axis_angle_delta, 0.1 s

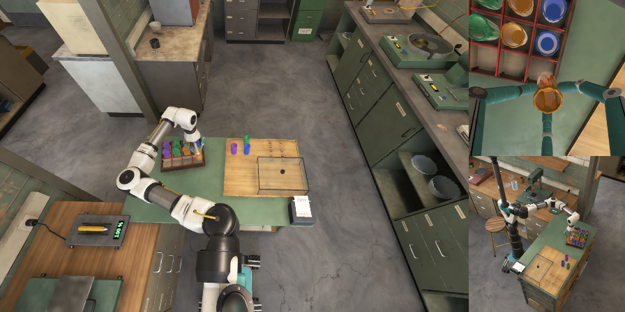R 220 -684 135, -1 0 -100, -99 11 1, 35, tips 0 -23 198, 21 12 199, -21 13 199. Base. Head -88 58. Camera -20 -81 1079, 2 -52 -85, -100 -3 0

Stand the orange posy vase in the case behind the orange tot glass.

position: 6.6 0.5 -0.4; rotation: -0.19 -0.98 0.05 0.3; gripper: 2.0; thumb: 0.0 1.3 -0.4; index: -1.9 -1.0 -0.6; middle: 2.0 -1.2 -0.7
base: 0.0 0.0 0.0
head: 0.1 0.0
